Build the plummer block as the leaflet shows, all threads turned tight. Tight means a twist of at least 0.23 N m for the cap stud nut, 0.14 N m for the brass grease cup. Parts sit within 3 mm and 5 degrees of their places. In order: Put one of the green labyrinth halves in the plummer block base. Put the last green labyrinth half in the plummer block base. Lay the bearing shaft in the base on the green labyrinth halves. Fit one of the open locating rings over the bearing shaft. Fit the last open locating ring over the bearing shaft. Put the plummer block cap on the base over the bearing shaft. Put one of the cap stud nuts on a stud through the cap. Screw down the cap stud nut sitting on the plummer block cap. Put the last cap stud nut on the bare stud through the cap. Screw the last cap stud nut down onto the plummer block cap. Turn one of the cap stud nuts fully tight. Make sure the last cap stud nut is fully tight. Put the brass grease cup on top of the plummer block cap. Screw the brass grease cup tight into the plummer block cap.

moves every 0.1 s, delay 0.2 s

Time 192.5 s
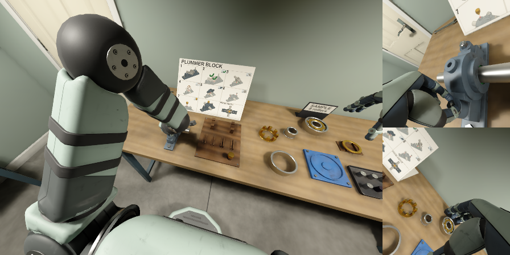C552 R609567309499600499525501597081t513490603i518589604m503590605r489590602e612534224 L472630345500600501561501421002t514470603i514449604m506463560r492466553e469522297 E514552

L494502494498548500500t497479490i505525486m500500497r500500498
L495502493499552499500t497488495i504519490r500500498e461489500
L496502493499549499500t496493497i503516493m500500498r500500498e470492498
L498503494499547499500t495498500i502511496m500499498r500499498e475497501
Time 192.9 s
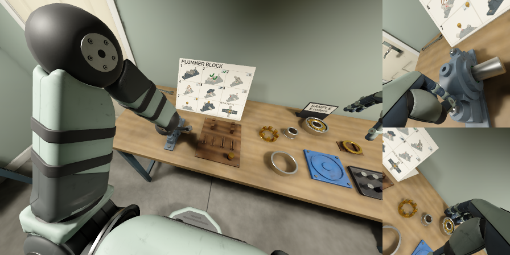C552 R609567308500600499525501597081t513490603i518589604m503590605r489590602e612534223 L472629346500600501523501403000t520457598i514455602m506463555r492466550e463520296 E514552

L499504495499546499500t494502502i501508498e477503508
L498504496499545499500t494506503i501504499m500500498r500500498e480509512
L497503497500532499500t493508503i500502500m500501500r500501500e485509512
Lt493514504i499496501m500500502r500501504
